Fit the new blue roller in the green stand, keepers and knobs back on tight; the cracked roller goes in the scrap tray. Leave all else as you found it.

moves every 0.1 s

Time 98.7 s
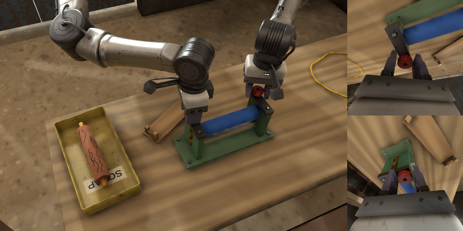C551 R513651374500600500475500597039e440617410 L559652393499600500400499509039e587607470

R500500500500457500500 L500500500500457500500
R500500500500447500500 L500500500500447500500
R500500500500445500500 L500500500500445500500
R500500500500445500500 L500500500500445500500
R500500500500445500500 L500500500500445500500e500501500
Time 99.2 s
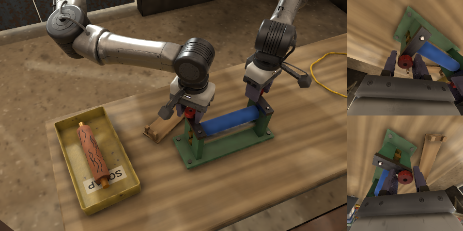C551 R513652374500600500407500537039e440613409 L559652393499600500435500424039e587608470

R500499500500445500500 L500500500500445500500
R500499500500445500500 L501499500500445500500
R500500500500445500500 L500500500501445500500
R500501500500445500500 L500500500501445500500
R500500500500445500500 L499501500500445500500e499503500
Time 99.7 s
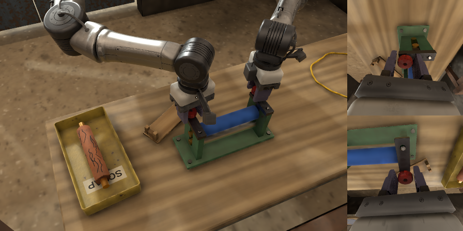C551 R513652374500600500418500443039e439610408 L559652393500600500527500404039e586610470

R500500500500445500500 L500500500500445500500
R500500500500445500500 L501500500500445500500
R500500500500445500500 L500500500500445500500
R500499500501445500500 L499500500500445500500e499503500
R500500500500445500500 L500500500500445500500
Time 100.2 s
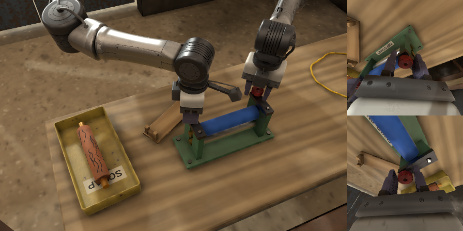C551 R513651374500600500493500400039e439608408 L559652393500600500592500460039e586612470

R500500499500445500500 L501500500500445500500
R500500500500445500500 L500501500500445500500
R500500500500445500500 L499500500500445500500
R500500500500445500500 L499500500500445500500e498503499
R500500500500445500500 L500500500500445500500
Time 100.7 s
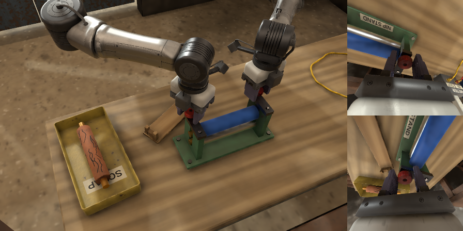C551 R513651374500600500585500447039e438606407 L559652393500600500578500563039e585615470

R500500500500445500500 L501500500500445500500
R500500500500445500500 L500500500500445500500
R500499500500445500500 L500500500500445500500
R500500500500445500500 L500500500500445500500e498505500
R500500500500445500461 L500500500500445500461
